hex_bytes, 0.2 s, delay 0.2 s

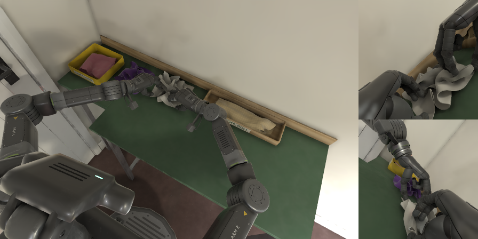R 8 749 544, -39 84 38, -61 -54 58, 29, tips 15 25 124, 24 70 125, 6 69 125, -10 40 66, -21 39 60. L -83 751 616, 36 88 30, -67 47 -58, 28, tips 15 -26 124, 24 -69 125, 6 -70 125, -10 -40 66, -22 -39 60. Base. Camera 775, 3 85 52, 100 -4 0

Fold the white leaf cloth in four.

84B7AF7C481F8157EDAED8097F17FF8008008008008008008008008008008008008238457D680583D872A7E800800800800800800800800800800800800800800800800800800
